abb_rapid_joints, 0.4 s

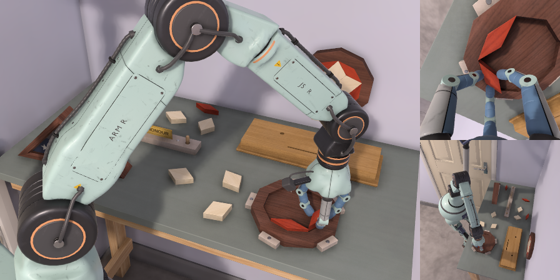R joints 33 23 102 7 47 -67, 398 -266 918, 0 0 -100, 87 49 0, 27, tips 0 -21 146, 20 11 146, -18 11 146. Torso joints 235. Base. Camera -283 -524 1621, 62 51 -59, 64 -77 1
MoveAbsJ [33.0,23.5,101.5,7.3,47.1,-67.0], vmax, fine, tool0;
g_MoveTo 26.6;
Set_thumb [0.0,-20.5,145.9];
Set_index [19.7,11.4,146.4];
Set_middle [-17.7,10.5,146.3];
Set_torso [235.3];
Set_base [0.0,0.0,0.0];

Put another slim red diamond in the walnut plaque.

MoveAbsJ [33.3,23.7,101.3,7.4,47.1,-67.4], vmax, fine, tool0;
g_MoveTo 11.8;
Set_thumb [0.0,-17.1,144.0];
Set_index [11.9,6.5,143.5];
Set_middle [-12.6,10.3,144.9];
Set_base [-0.2,-0.2,0.0];
